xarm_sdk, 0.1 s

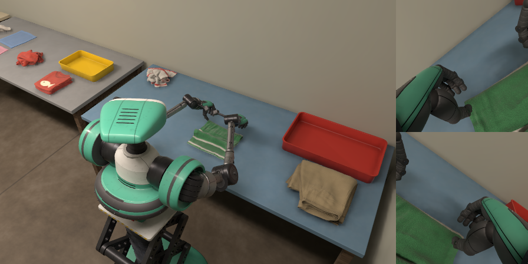R 707 -80 81, 13 10 -99, 99 0 13, 30, tips 15 24 125, 21 69 125, 4 70 126, -12 69 122, -28 72 109. L 721 100 80, 12 -12 -99, -98 14 -14, 30, tips 15 -24 124, 21 -69 125, 4 -69 125, -12 -70 121, -27 -72 110. Base. Camera -497 -650 1296, 60 41 -68, 55 -84 -3
right.set_servo_cartesian([707.3, -79.7, 81.0, 172.4, -5.7, 90.9])
right.set_gripper_position(269)
right.move_thumb(15.1, 24.1, 124.5)
right.move_index(21.0, 69.4, 125.0)
right.move_middle(3.9, 69.6, 125.7)
right.move_ring(-12.4, 69.5, 122.0)
right.move_little(-27.5, 72.1, 109.1)
left.set_servo_cartesian([721.1, 100.2, 79.8, -172.0, -5.8, -99.1])
left.set_gripper_position(262)
left.move_thumb(14.9, -24.4, 124.2)
left.move_index(21.1, -68.7, 125.3)
left.move_middle(4.3, -69.4, 125.3)
left.move_ring(-12.2, -70.1, 121.5)
left.move_little(-27.4, -72.4, 109.5)
base.move(0.0, 0.0, 0.0)

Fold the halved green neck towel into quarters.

right.set_servo_cartesian([707.7, -79.7, 72.5, 172.2, -5.6, 90.9])
right.set_gripper_position(271)
right.move_thumb(15.4, 24.8, 124.7)
right.move_index(21.0, 69.6, 125.0)
right.move_middle(3.9, 69.5, 126.1)
right.move_ring(-12.5, 69.4, 122.0)
right.move_little(-27.6, 72.2, 109.2)
left.set_servo_cartesian([721.4, 100.3, 71.3, -171.8, -5.7, -99.0])
left.set_gripper_position(264)
left.move_thumb(15.0, -24.1, 124.3)
left.move_index(21.2, -68.9, 125.4)
left.move_middle(4.3, -69.5, 125.3)
left.move_ring(-12.2, -70.0, 121.5)
left.move_little(-27.4, -72.3, 109.5)
base.move(0.1, -0.1, 0.0)
